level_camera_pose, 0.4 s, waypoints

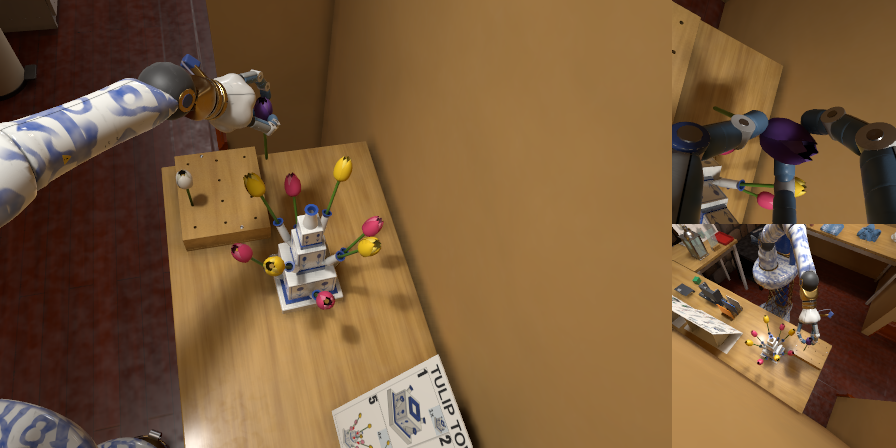R -73 679 633, 42 70 57, 86 -51 -1, 32, tips 0 -23 146, 21 12 146, -21 13 146. Base. Camera 1794, 8 86 51, 100 -9 0
R482670408542570557586449499032t500500500i500500500m500500500 B500500500

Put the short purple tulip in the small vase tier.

R497648382542571556586449500016t500505498i495497498m506496497
